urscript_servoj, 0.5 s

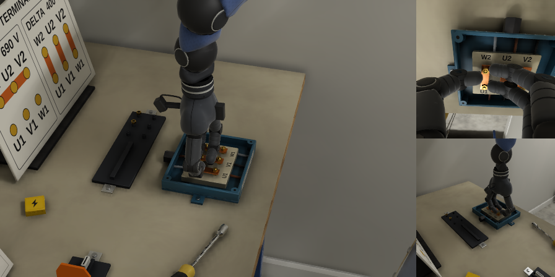R joints 122 25 -136 117 -52 15 -121, 663 -145 835, -5 -3 -100, 43 -90 0, 8, tips 0 -16 158, 15 15 161, -15 14 160. Torso joints 592. Base. Camera -25 680 1718, 50 -62 -60, -77 -64 2
servoj([2.1369, 0.4301, -2.3823, 2.0472, -0.9000, 0.2641, -2.1108])
rq_move(242)
set_thumb([0.000, -0.016, 0.158])
set_index([0.015, 0.015, 0.161])
set_middle([-0.015, 0.014, 0.160])
set_torso([0.592])
set_base([0.000, 0.000, 0.0000])

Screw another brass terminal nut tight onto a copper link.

servoj([2.0842, 0.4694, -2.3012, 2.0449, -0.9927, 0.2292, -2.4085])
set_middle([-0.015, 0.013, 0.160])
